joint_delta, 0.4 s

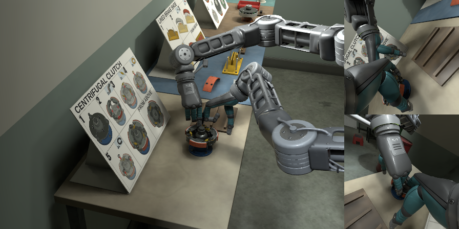R joints 73 61 -81 87 121 -78 -74, 497 -293 65, -12 2 -99, -8 100 3, 61, tips 15 -6 125, 15 96 127, 6 44 74, -10 40 66. L joints 73 -20 -90 75 33 -90 61, 440 -252 62, 14 27 -95, -89 46 0, 56, tips 15 2 124, 15 -95 125, 6 -43 74, -10 -40 66. Torso joints 288. Base. Camera 656 793 802, -6 -84 -55, -100 7 1

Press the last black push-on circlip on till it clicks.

R494497499498499506496493t500506501i500499500m500500497r500500497 L500504499504497491507497t500500500i495506500m500500500r500500500 B500500500
